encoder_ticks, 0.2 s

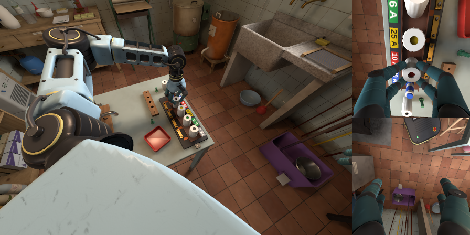R joints 113 77 -91 117 105 -106 -25, 388 -321 255, 0 0 -100, 38 93 0, 112, tips 19 -66 131, 19 66 131, -19 66 131, -19 -66 131. L joints 104 63 -114 109 -88 77 -163, 450 279 85, 0 0 -100, -89 46 0, 19, tips 19 18 130, 19 -17 130, -19 -16 130, -19 17 131. Torso joints 711. Base. Head 35 57. Camera 110 40 548, 44 31 -84, 57 -82 0
3332,2923,1012,3384,3238,838,1760,112,19,-66,131,19,66,131,-19,66,131,-19,-66,131,3229,2763,752,3291,1048,2922,199,19,19,18,130,19,-17,130,-19,-16,130,-19,17,131,711,0,0,2048,2446,2697

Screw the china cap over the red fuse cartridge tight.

3332,2923,1013,3383,3239,838,1759,112,19,-66,131,19,66,131,-19,66,131,-19,-66,131,3250,2757,728,3290,1057,2914,484,25,19,20,130,19,-21,130,-19,-20,130,-19,20,131,711,0,0,2048,2446,2697
